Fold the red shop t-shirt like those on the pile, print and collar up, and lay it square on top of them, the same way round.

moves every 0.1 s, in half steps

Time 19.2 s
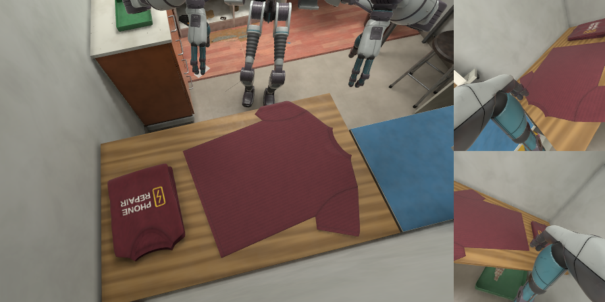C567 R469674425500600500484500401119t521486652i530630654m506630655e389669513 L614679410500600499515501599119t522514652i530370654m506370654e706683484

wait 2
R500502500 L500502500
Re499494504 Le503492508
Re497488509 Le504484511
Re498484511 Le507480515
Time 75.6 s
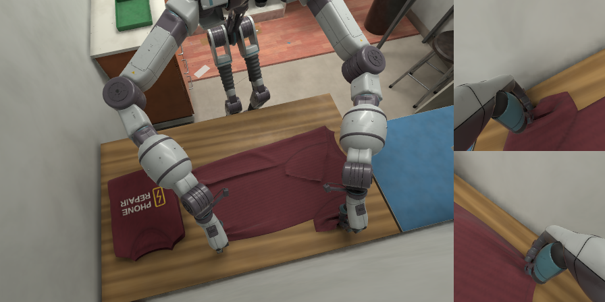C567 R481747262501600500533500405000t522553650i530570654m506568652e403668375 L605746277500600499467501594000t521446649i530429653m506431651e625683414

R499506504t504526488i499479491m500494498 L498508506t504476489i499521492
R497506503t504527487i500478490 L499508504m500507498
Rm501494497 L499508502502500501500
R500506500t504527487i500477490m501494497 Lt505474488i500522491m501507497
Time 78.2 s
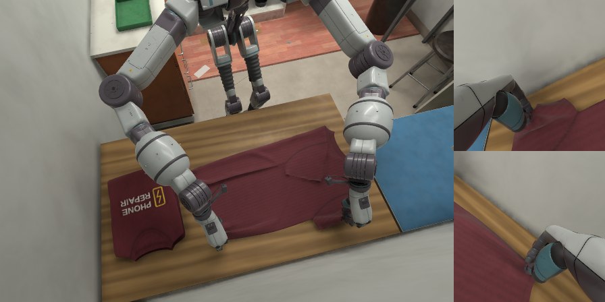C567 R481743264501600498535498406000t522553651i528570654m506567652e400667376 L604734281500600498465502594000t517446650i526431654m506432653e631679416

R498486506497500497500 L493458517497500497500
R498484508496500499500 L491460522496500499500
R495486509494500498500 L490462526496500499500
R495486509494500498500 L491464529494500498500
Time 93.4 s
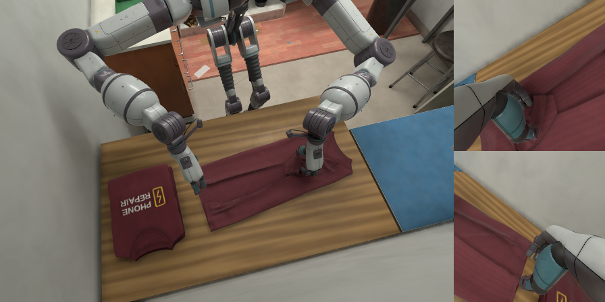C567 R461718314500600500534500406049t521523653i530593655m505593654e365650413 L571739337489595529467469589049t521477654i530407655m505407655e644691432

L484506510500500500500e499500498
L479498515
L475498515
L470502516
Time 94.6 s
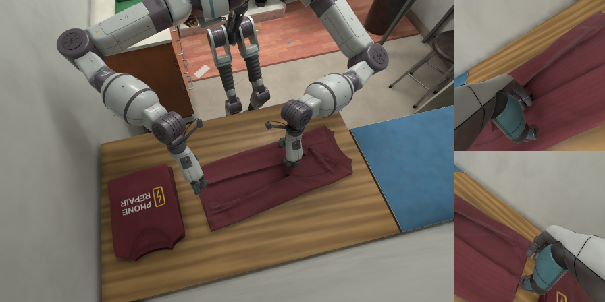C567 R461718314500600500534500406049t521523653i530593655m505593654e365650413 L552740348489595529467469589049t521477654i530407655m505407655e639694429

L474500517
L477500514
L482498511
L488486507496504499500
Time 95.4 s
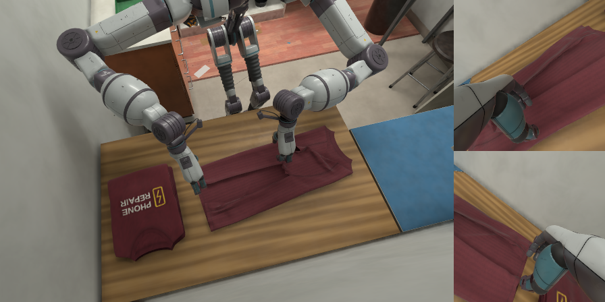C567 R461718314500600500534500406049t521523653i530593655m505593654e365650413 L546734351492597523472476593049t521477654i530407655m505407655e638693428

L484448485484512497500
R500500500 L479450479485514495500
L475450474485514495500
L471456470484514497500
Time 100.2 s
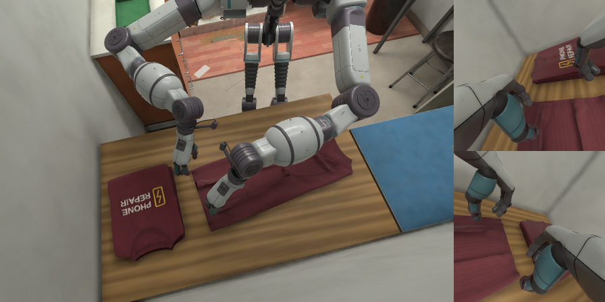C567 R452724331500600500455500411049t521523653i530592655m505592654e387674443 L485722293500600501568499574048t521476654i530407655m505407655e605677366

R527522489500518500500 L483524462498518502500
R525522489500516502500 L485526464498516500500
R521524489500516502500 L486526467498516500500
R517526492500516500500t500501500 L488528471500516500500i500501500m500501500
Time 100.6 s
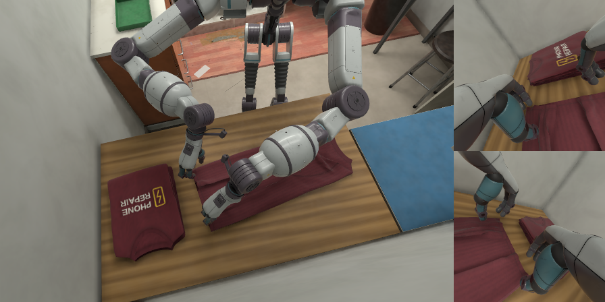C567 R457729329500600500444500417049t521523653i530592655m505592654e392680436 L482728286501600500577499564048t521476654i530407655m505407655e597678366

R515528492500516500500 L489530477500516502500
R513528494500516500500 L492530481498516502500
R511528495500514502500 L492530483498516500500
R510528497500514502500 L494528485498514500500
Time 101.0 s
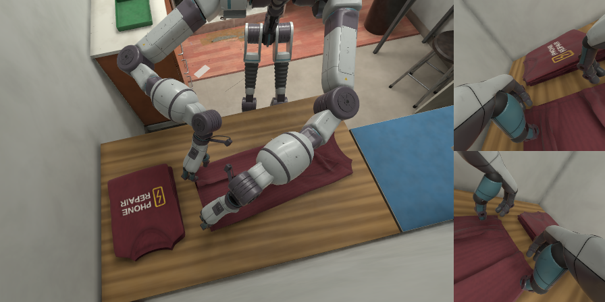C567 R460735327500600500435500424048t521524653i530592655m505592654e396686431 L480735281500600500584500554048t521476654i530408655m506408654e589680367

R508528497500514500500 L495528491500514500500e478500503
R506528497500512500500 L497528492500512500500e484494500
R504526498500512502500 L497526494500512500500e484492502
R502524500500512500500 L498524496500512500500e484496504
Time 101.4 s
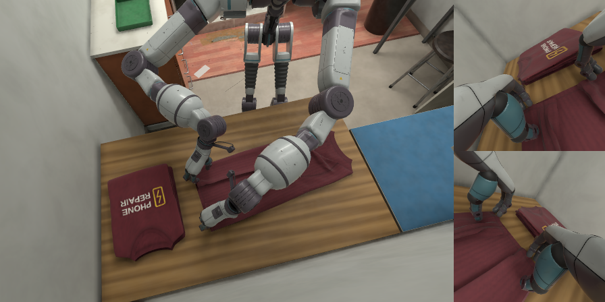C567 R461741327500600500427500431048t521524653i530592655m505592654e400690429 L479741280500600500589499546047t521476654i530408655m506408654e585679368

R502522500500510500500 L500522498500510500500e488498503
R500520500500508500500 L500522500500508500500e492498503
R500518498 L500518500e494496501
R500516500 L500516500e498498500
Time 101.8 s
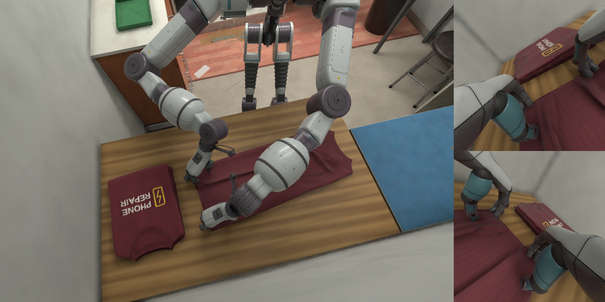C567 R461746327500600500424500435048t521524653i530592655m505592654e401692428 L479745280500600500591500542047t521476654i530408655m506408654e582679368

R500510500
L500506500500500500500
Rm501500500
hold
Rt500502500i500498500m500499500 Lt500498500i500502500m500502500
Rt500504500i500497500 Lt501495499i500503499
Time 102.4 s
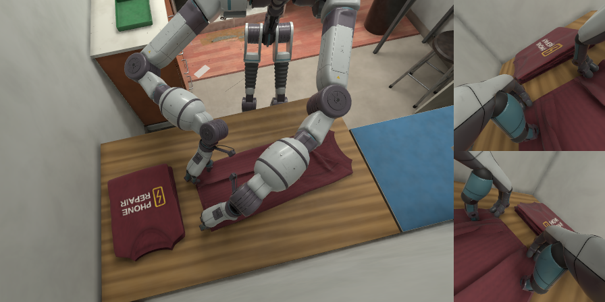C567 R461746327500600499424500435046t521525653i530591655m506592654e401693428 L479745280500600500591500542046t521476654i530409655m506409654e582678368

Rt501510499i500493499m500497500 Lt501490498i500506499m500503499e500492498
Rt501516497i500490498m500495499 Lt501488498i500507499m500503499
Rt501512497m500495499 L502506498t500492499
Rt500505499i500496500 Lt500497500i500502500
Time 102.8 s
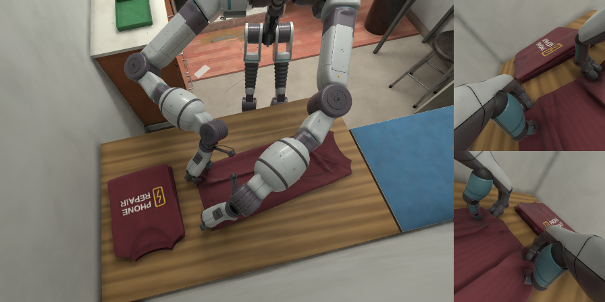C567 R461746327500600500424500435025t522538651i530582653m506586653e401693428 L479745280500600500591500541032t522466652i530415654m506412654e582677367

Rt500498501i500500501m500498501 Lt500500501m500501500
Rt499496502i500501501m500499501 Lt500501500
Rt499496501i500502500m500500501 Lt500502501i500499501m500500501
Rt500494501i500504500m500502500 Lt500504501i500498501e500492498
Rt500493501i500506501 Lt500505501i500497501m500499501
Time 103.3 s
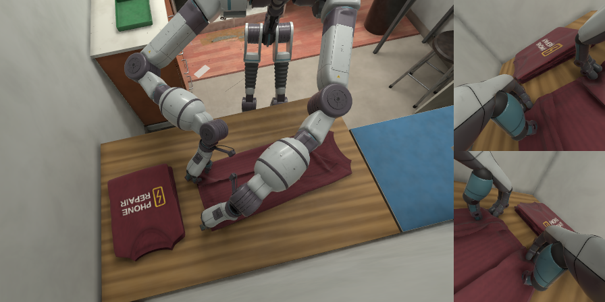C567 R461746327500600500424500435031t522534652i530584654m506586654e401693428 L479745280500600500591500541033t522468653i530415654m506412654e583677367

Rt500493501m500502501 Lt500505500
Ri500504501m500502501 Lt499504500i500497500
Rt500498500i500501500m500500501 Lt500502500i500498500m500502500
hold
Lt500497499i500501500
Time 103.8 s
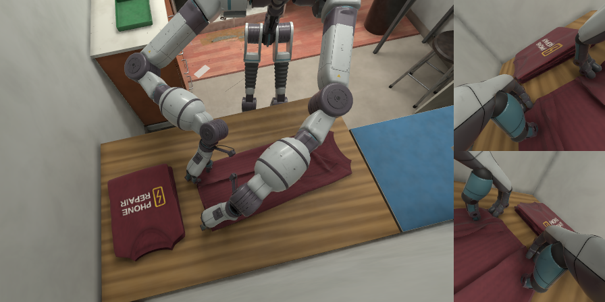C567 R461746327500600500424500435038t522528653i530587654m506587654e401693428 L479745280500600500591500541037t521472653i530414654m506414655e583676367

Rt500503500i500499500 Lt500492499i500504500m500502499
Rt500507499i500496499m500499499 Lt501488498i500506499m500503499
Rt501511498i500494499m500498499
Rt501512498i500492499m500496499 Lt501492498i500505499m500503499
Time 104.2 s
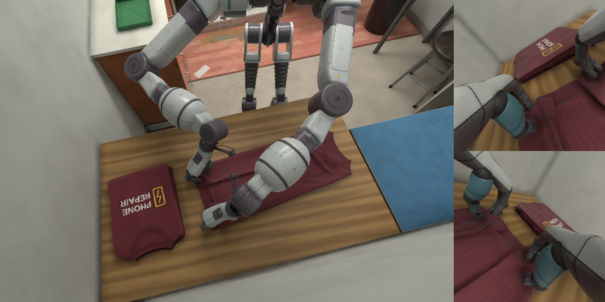C567 R461746327500600500424500435030t522534652i530584654m506586653e401693428 L479745280500600500591500541025t522463652i530419653m506416654e583676367

R500504500t501514497i500491498m500495499 Li500504499m500503499
Rt501514496i500490497m500494499 Lt500495499i500505499
Rt501511497i500492498m500495499 Lt500493499i500505499m500503500
Rt500506499m500496500 Lt500490498i500506499m500504499
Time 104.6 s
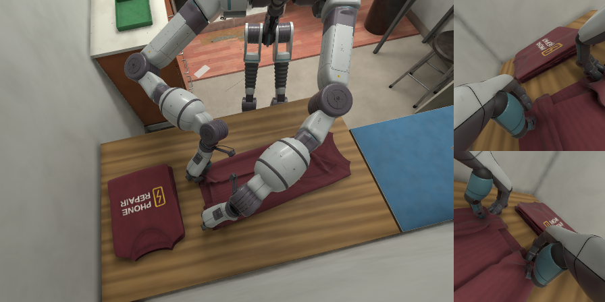C567 R461746327500600500424500435006t523549649i530574652m506579652e401693428 L479745280500600500591500541013t523456650i530424652m506420653e583676367

Rt500503500 L500504500t501487496i500509498m500506499
Rt500503499i500496499m500497500 Lt501487496i500509498m500506499
Rt500503500i500496500m500497500 Lt501491497
R500504500t500504499i500495500m500497500 Lt501491497i499507498m500503499
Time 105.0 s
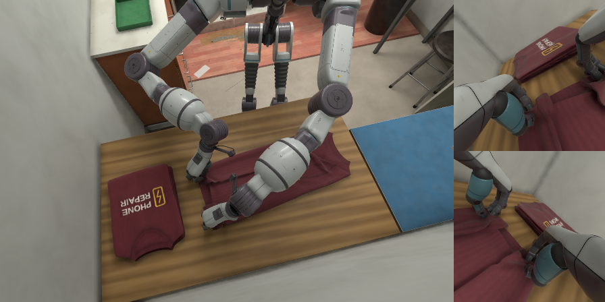C567 R461746327500600500424500435005t523550649i530573652m506576652e401693428 L479745280500600500591500542003t522450649i530428652m506426652e582676367

Rt500506499i499494499m500497500 Lt501492498m500503500
Rt500508498i499493498m500496500 Lt501489497i499508498
Rt500507498 Li500509498m501503500
Rt501510497i500491498m500496499 Lt502485495i500512497m501505499
Rt501511496i500490497m500495498 L500506498
Rt501515495i500488496m500494498 Lt502482493i500515495m500506498
Rt502518493i500486495m501493498 Lm500506498
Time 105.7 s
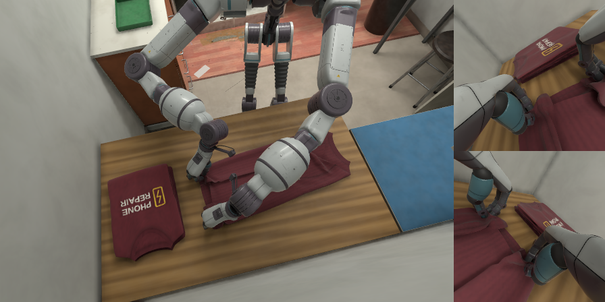C567 R461746327500600499424500435001t523551651i530572653m506572653e401693428 L479745280500600500591500542000t523450650i530429653m506430653e582676367

Rt502522490i500483493m501492497 Lt503477490i499517493m500507497
Rt503525489i499480492m501491497 Lt503474489i499519492m500508497
R500506498t502526488m500491496 Lt503473488i499520492
Rt503527487i499479491 Lt503472488m501508497
R500506500t503528487i500478491m500491496 L500508500t503472487i500522491m501509496
hold
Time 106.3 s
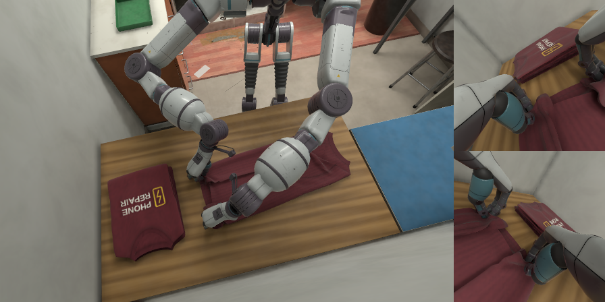C567 R461746327500600499424500435000t522551651i528572654m505570653e402693428 L479745280500600500591500542000t523449651i530429654m506431653e582676367

Lt503471487m500510496
Rt504529487i501477491m501490496
Li495522491
Lt502470486
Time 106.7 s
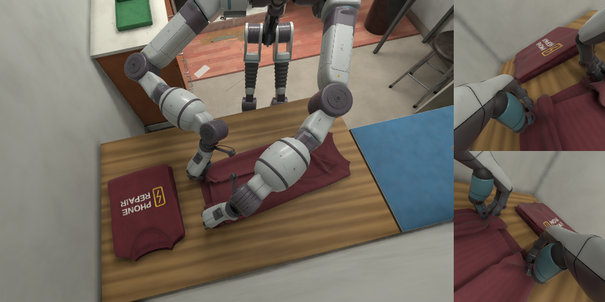C567 R461746327500600499424500435000t522551651i528571654m506569653e402693428 L479745280500600500591500542000t523449651i531430654m506432653e582676367

Rt504530486i501476490 Li496523490m501510495
Rm501490496 Lt504469486i500524490
hold
Rt502530486m501489495
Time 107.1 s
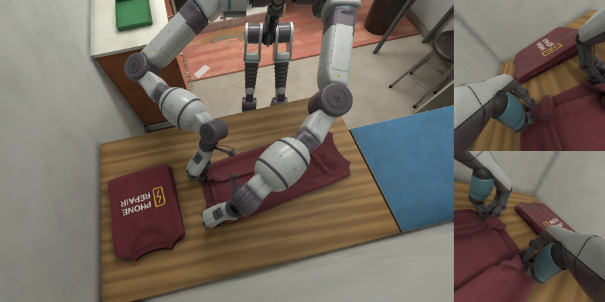C567 R461746327500600499424500435000t522552651i537565653m506570654e401693428 L479745280500600500591500542000t524449652i538433654m506433653e582676367

Ri492482492 Lm500510496
Rt504530486 Lt503469485i490519491
Rm500488495
Ri494481491 Li493521490
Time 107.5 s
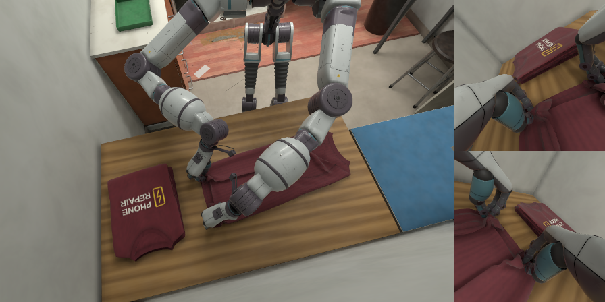C567 R461746327500600499424500435000t521553651i535566654m506569654e402693428 L479745280500600500591500542000t518448651i528431654m505434653e582676367

Rt505530486 Lt507469486
Ri494480491 Li503524489m502510495
Ri494480490m501488494
Ri497478490 Lt509468485
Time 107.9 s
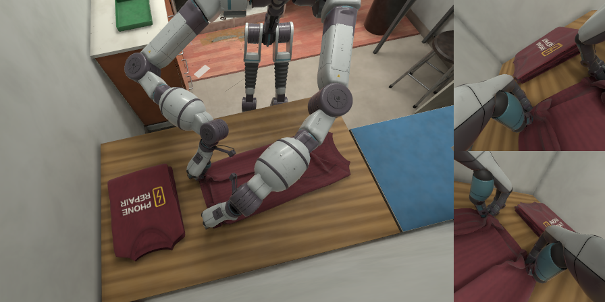C567 R461746327500600499424500435000t516553651i525568654m505569654e402693428 L479745280500600500591500542000t518448651i528431654m506433654e582676367

hold
hold
R500494500 L500494498
R500478500t509531485 L502478500
R502464500 L504464500
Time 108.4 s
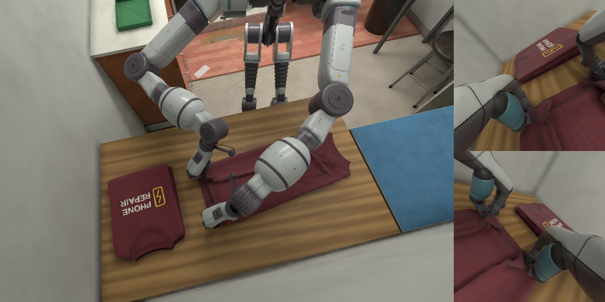C567 R461744327500600500424500435000t517552651i527568654m505569654e401692428 L479743280500600500591500542000t518448651i528431654m506433654e584675367

R504454501 L506454501
R506448503 L508448503
R511448505500498502500 L511448505e525470489
R515446504e494462481 L515446504e531468488
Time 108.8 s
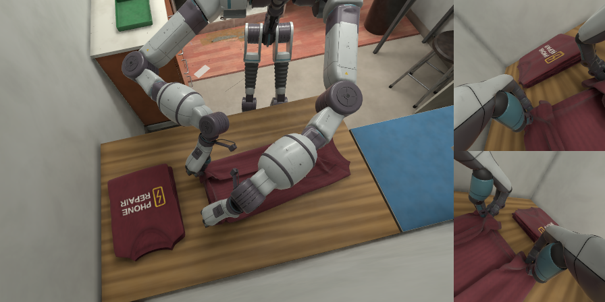C567 R463733328500600499425499434000t517552651i527568654m505569654e401689426 L481733281500600500591500542000t518448651i528431654m506433654e588670365

R519442506502498500500e493452477 L519442504e535470490
R521438509e495448474 L523442509e539472491
R528440511e499452474 L527438509
R534440512500498500500e501450472 L534440512
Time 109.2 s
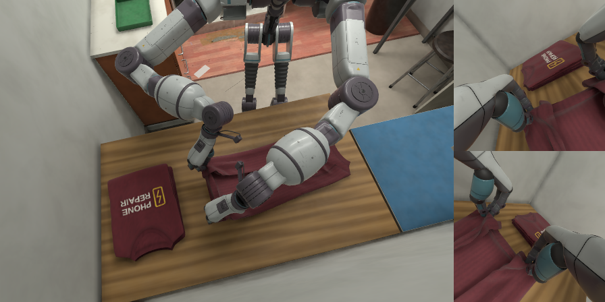C567 R468720329500600499425500434000t517552651i527568654m505569654e400678421 L486720282500600499591500542000t518448651i528431654m506433654e597664363

R538440513e504442467 L538440513502498500500
R540442515502498500500e506436465 L542444515502498500500
R546442516e508434465 L544442515
R551446518502498500500e513434462 L548446516
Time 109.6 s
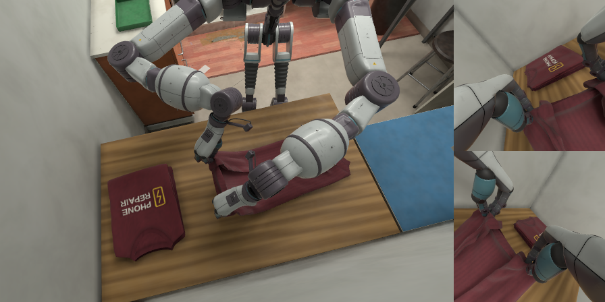C567 R477708333500600499426500433000t517552651i527568654m505569654e401665414 L494707285500600499591500543000t518448651i528431654m506433654e609657362

R551448518e517432462 L553448518
R553454520502498500500e523436461 L557456519
R555456521e524432463 L557458519
R555462521502498500500e530428462 L557464519502498500500
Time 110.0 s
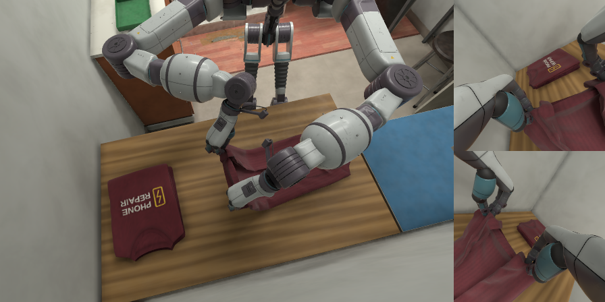C567 R488697337500600499427500432000t517552651i527568654m505569654e405650406 L506696290500600500591500543000t518448651i528431654m506433654e623653363

R555464521e532428464 L557466519
R555470519502498502500e530430466 L557470519
R553472520e536428467 L553472518
R551478518502498500500e533432474 L551480518
